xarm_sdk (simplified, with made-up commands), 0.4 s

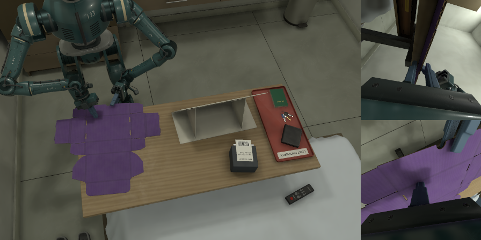R 409 -48 819, 42 22 -88, 17 93 32, 0. L 363 52 803, 81 -58 1, -1 0 100, 22. Base. Camera 1357 48 2283, -47 19 -86, 31 95 4
right.set_servo_cartesian([409.1, -48.1, 818.8, 160.2, 20.8, 162.1])
right.set_gripper_position(0)
left.set_servo_cartesian([363.4, 52.0, 802.6, 89.4, -0.5, 54.4])
left.set_gripper_position(169)
base.move(0.0, 0.0, 0.0)

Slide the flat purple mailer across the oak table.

right.set_servo_cartesian([412.7, -48.9, 821.5, 161.0, 20.0, 162.3])
left.set_servo_cartesian([363.7, 53.4, 802.4, 89.5, -0.4, 54.4])
base.move(0.0, 0.2, 0.0)
